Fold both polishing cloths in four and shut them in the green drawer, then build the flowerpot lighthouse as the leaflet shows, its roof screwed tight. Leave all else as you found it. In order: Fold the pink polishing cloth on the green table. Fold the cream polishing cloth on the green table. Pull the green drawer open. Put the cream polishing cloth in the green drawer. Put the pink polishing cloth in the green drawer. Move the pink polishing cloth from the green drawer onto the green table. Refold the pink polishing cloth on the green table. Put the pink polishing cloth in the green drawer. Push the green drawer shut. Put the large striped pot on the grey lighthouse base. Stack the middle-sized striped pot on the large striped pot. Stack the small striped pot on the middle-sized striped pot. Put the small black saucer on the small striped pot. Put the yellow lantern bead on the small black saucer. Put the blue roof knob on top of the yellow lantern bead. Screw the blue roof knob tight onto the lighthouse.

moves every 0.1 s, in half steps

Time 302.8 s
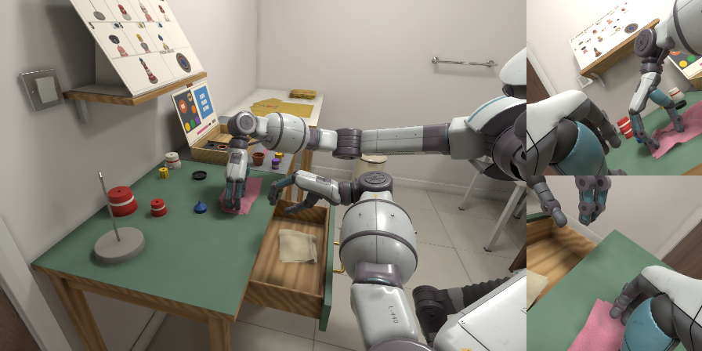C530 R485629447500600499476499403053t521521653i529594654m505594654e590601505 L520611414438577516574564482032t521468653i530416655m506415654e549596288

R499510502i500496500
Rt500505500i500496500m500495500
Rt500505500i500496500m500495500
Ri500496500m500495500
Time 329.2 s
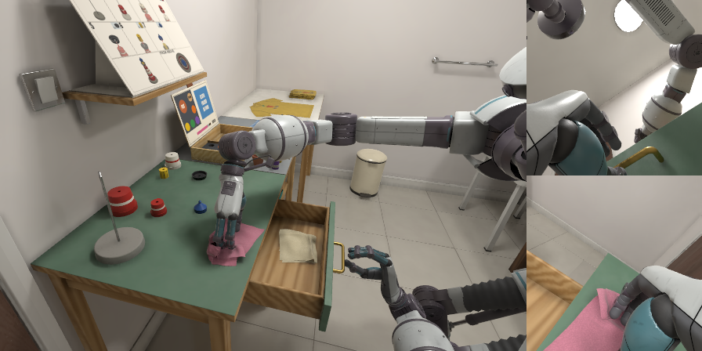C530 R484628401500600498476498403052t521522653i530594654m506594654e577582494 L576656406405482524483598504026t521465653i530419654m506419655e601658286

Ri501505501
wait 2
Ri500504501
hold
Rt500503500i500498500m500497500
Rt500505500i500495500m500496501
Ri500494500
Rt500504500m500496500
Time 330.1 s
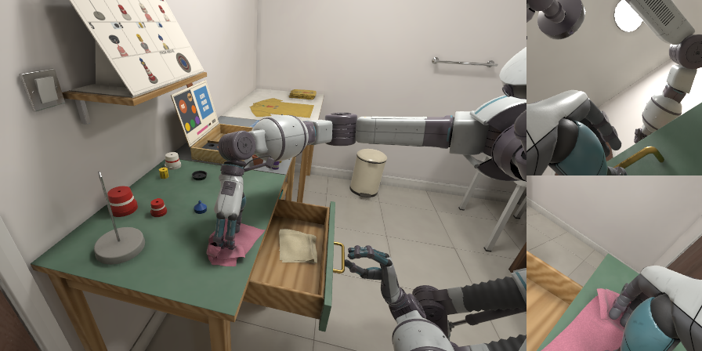C530 R484628400500600498476498403045t521526653i530592655m506591655e577582494 L576656405405482524483598504026t521465653i530419654m506419655e601658286

Rt500503500i500494500m500495500
Rt500503500i500494500m500494500
Rt500504500i500494500m500495500
Ri500498500m500495500
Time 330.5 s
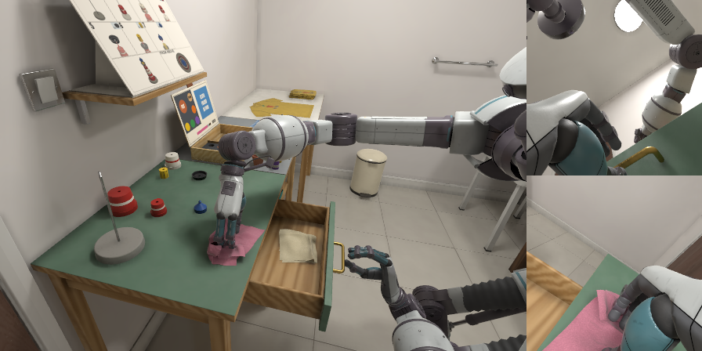C530 R484628400500600498476498403037t521529653i530588655m506585655e577582494 L576656405405482524483598504026t521465653i530419654m506419655e601658286

Rt500504500m500495500
Rt500504500m500495500
Rt500504500m500495500
Rt500504500m500494500
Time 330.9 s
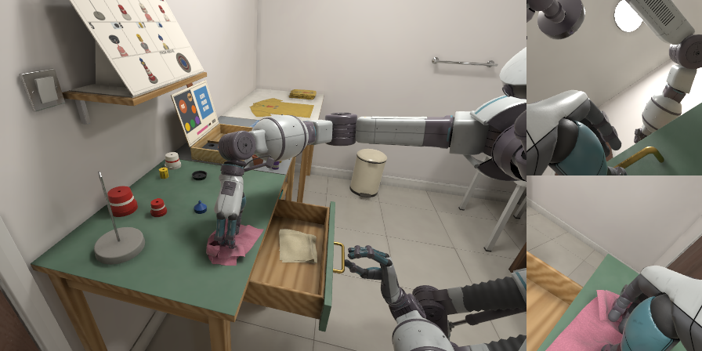C530 R484628400500600498476498403030t522533653i530588655m506579655e577582494 L576656405405482524483598504026t521465653i530419654m506419655e601658286

Rt500504500m500495500
Rt500504500m500494500
Rt500504500m500494500
Rt500504500m500494500
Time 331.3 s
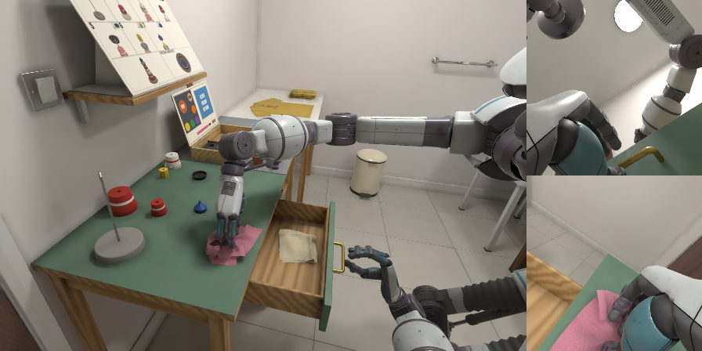C530 R484628400500600498476498403022t522538653i530588655m506573655e577582494 L576656405405482524483598504026t521465653i530419654m506419655e601658286

Rt500504500m500494500
Rt500504500m500494500
Rt499504500m500494500
Rt499504500m500494500
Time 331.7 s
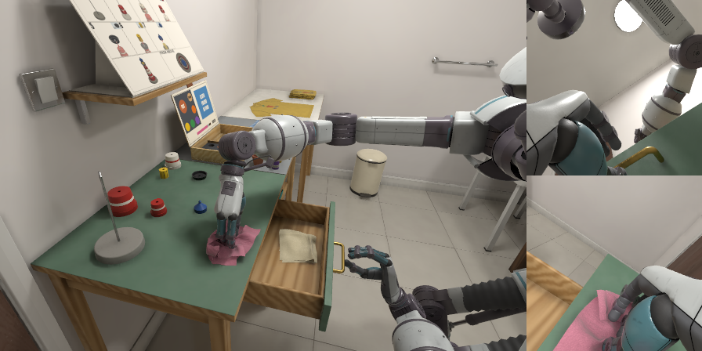C530 R484628400500600498476498403014t522542653i530588655m506565655e577582494 L576656405405482524483598504026t521465653i530419654m506419655e601658286

Rt500504500m500495500
Rt500505500m500497499
Rt500505500m500498499
Rt500505500
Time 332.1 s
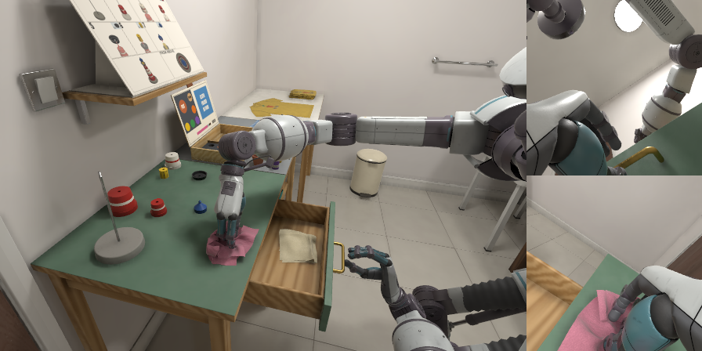C530 R484628400500600498476498403007t521547654i530588655m506561655e577582494 L576656405405482524483598504026t521465653i530419654m506419655e601658286

Rt500505500
Rt500505500
Rt500507500
Rt500506498i500495499m500498499
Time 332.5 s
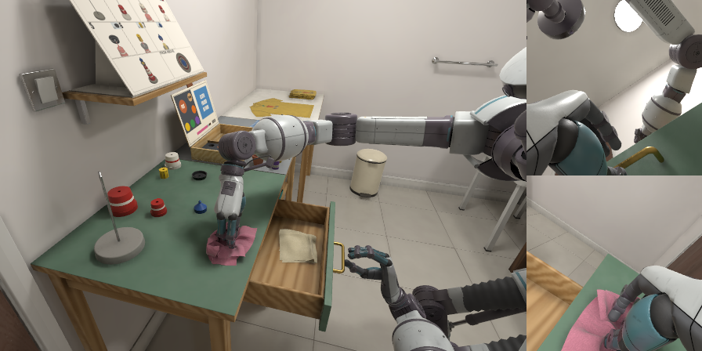C530 R484628400500600498476498403004t522551654i530588655m506561655e577582494 L576656405405482524483598504026t521465653i530419654m506419655e601658286

Rt500510496i500492498m500496498
Rt501512495i500489498m501495498
hold
R499510502
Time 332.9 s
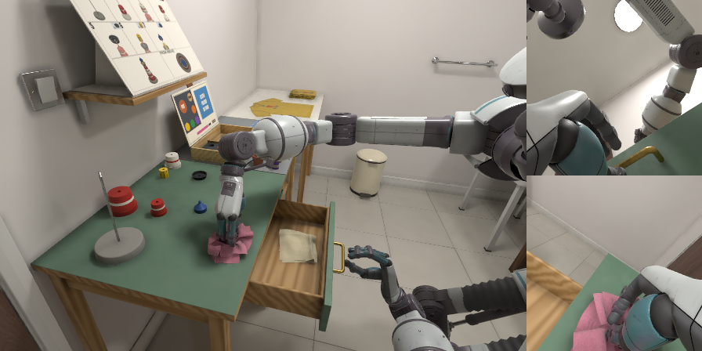C530 R484628400500600499476499403000t523560651i530580653m506559654e577582494 L576656405405482524483598504026t521465653i530419654m506419655e601658286

hold
hold
hold
hold
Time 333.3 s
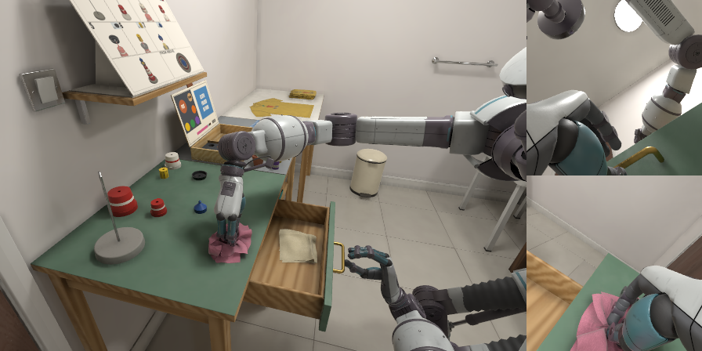C530 R484628400500600499476499403000t524561651i530579653m506559654e577582494 L576656405405482524483598504026t521465653i530419654m506419655e601658286

hold
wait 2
R500502502
Rt499503499m500498499
Rt498494501i500502500m499506500
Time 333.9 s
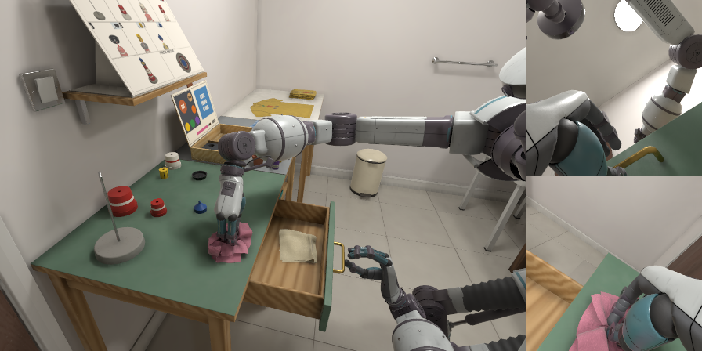C530 R484628401500600499476499403000t524561651i530578653m506559654e577581494 L576656406405482524483598504026t521465653i530419654m506419655e601658286

Rt498481503i500508501m499523504
Rt498468503i500511502m499531503
Rt499473502i500511501m500524501
Rt499480500i500509501m501517497
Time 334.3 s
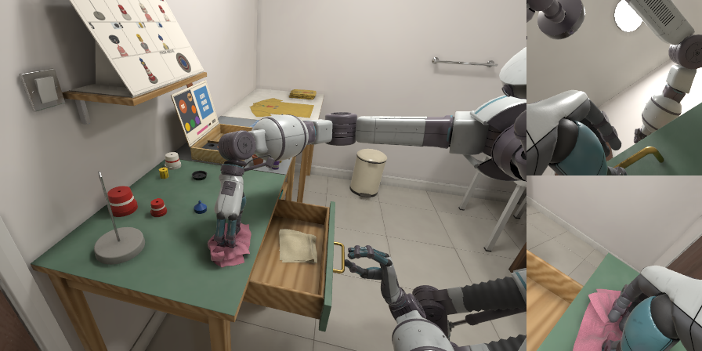C530 R484628401500600499476499403034t522533654i530588654m506586656e577581494 L576656406405482524483598504026t521465653i530419654m506419655e601658286

R498504500i500506501m501513497
Ri500505501m501510498
Rm500507499
R500504500m500503500
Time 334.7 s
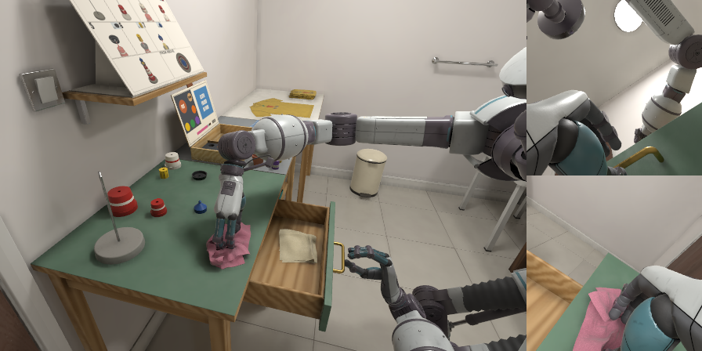C530 R484628401500600499476499403048t521526653i530592655m506597653e577581494 L576656405405482524483598504026t521465653i530419654m506419655e601658286

R500500500t500502500i500501500m499506501
R500486500t500506499i500497499m499501501
R500470502502500500500t501510499i500493499m500498501
R502458501t501512498i500491499m500494500
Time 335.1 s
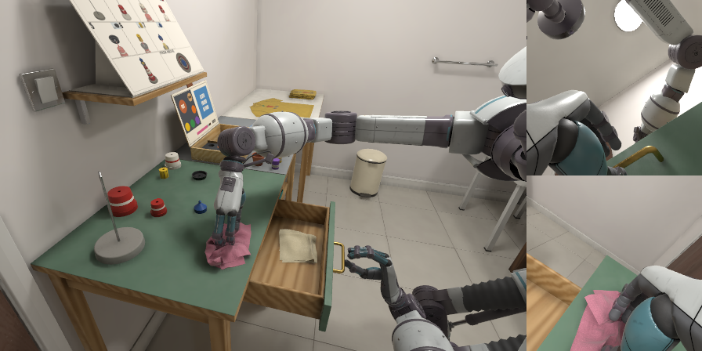C530 R484624401500600500476500403039t522533652i530588654m506598654e577580494 L576656405405482524483598504026t521465653i530419654m506419655e601658286

R503454503502500500500
R501458504t499491501i500504501m500494501
R500466502i500506501e496474501
R500482500
